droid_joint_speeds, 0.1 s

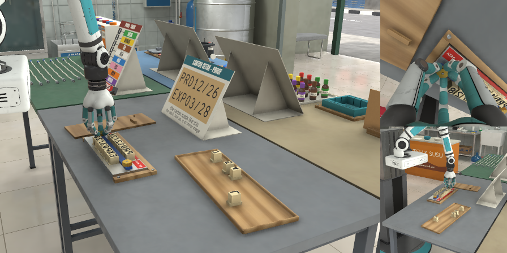R joints -43 42 122 0 17 141, 366 286 42, 0 0 -100, -13 -99 0, 19, tips 0 -19 146, 15 -8 145, 13 10 145, -11 14 146, -19 -2 145. Torso joints 766. Base. Camera 197 -1053 530, 33 88 -34, 94 -34 0

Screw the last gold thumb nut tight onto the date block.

[0.00, 0.00, 0.00, 0.00, 0.00, 0.00, 0.97, 0.000, -0.051, 0.050, 0.040, -0.079, 0.070, 0.061, 0.001, 0.041, 0.005, 0.079, 0.063, -0.060, 0.048, 0.060, 0.000, 0.000, 0.000, 0.00]
